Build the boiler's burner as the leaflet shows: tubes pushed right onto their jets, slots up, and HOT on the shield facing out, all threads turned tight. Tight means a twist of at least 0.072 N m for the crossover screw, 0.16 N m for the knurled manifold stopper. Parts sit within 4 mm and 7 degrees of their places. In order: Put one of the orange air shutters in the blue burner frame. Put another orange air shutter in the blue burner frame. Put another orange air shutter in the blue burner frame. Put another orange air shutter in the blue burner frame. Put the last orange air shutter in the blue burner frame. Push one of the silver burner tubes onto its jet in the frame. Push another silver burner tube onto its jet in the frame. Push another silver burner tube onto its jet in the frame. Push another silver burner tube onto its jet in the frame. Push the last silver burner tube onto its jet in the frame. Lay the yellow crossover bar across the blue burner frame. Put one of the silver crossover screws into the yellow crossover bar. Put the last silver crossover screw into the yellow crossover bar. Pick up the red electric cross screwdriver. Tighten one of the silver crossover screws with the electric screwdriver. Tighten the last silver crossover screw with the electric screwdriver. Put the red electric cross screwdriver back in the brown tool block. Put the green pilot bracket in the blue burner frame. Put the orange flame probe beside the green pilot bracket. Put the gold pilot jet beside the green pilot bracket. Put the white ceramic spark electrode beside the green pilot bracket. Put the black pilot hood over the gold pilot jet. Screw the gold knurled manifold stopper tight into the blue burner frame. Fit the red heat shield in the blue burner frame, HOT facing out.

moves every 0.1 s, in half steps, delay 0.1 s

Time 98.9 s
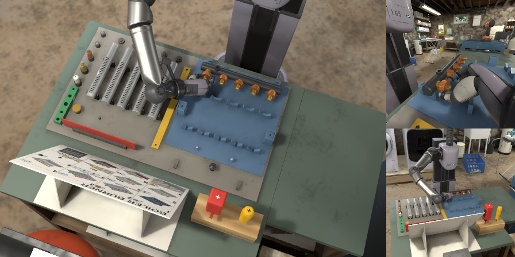C567 R523822428536561570593482467016t513518605i512555606m505537554r491535548e472771469

hold
hold
hold
hold
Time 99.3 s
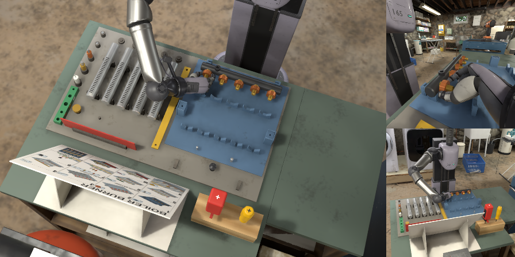C567 R523822429536561570593482467016t513518605i512555606m505537554r491535548e472770469

hold
hold
hold
hold
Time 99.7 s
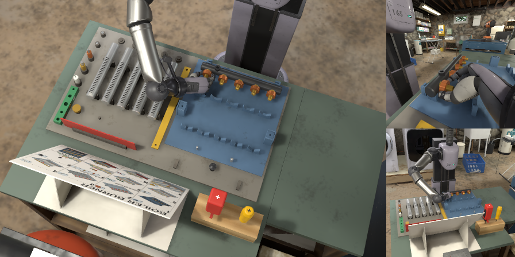C567 R523822429536561570593482467016t513518605i512555606m505537554r491535548e472770469

hold
hold
hold
hold
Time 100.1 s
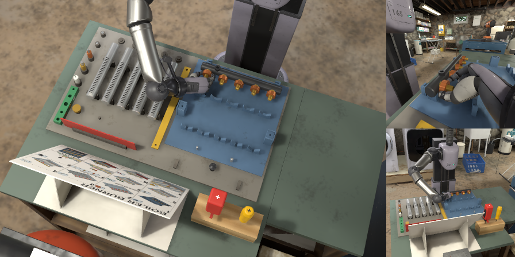C567 R523822429536561570593482467016t513518605i512555606m505537554r491535548e472770469

hold
hold
hold
hold
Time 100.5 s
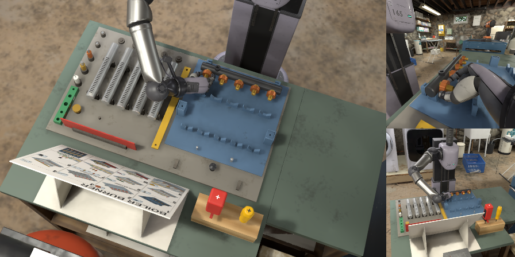C567 R523822429536561570593482467016t513518605i512555606m505537554r491535548e472770469

hold
hold
hold
hold
